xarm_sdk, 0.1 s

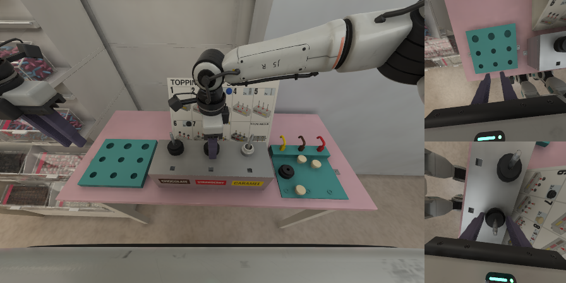R 428 2 121, 0 -1 -100, 100 7 0, 63. L 385 384 207, 0 0 -100, -3 -100 0, 28. Base. Head 0 52. Camera 145 0 515, 61 0 -79, 0 -100 0
right.set_servo_cartesian([428.5, 1.5, 121.2, -179.9, 0.4, 94.3])
right.set_gripper_position(416)
left.set_servo_cartesian([385.0, 383.9, 206.7, 180.0, -0.2, -1.4])
left.set_gripper_position(183)
base.move(0.0, 0.0, 0.0)
head.move(0.0, 52.1)

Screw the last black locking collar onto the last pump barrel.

right.set_servo_cartesian([428.5, 1.5, 125.2, -179.9, 0.4, 94.3])
right.set_gripper_position(462)
left.set_servo_cartesian([385.0, 384.0, 206.6, 180.0, -0.2, -1.4])
base.move(0.0, 0.1, 0.0)
head.move(0.1, 52.1)
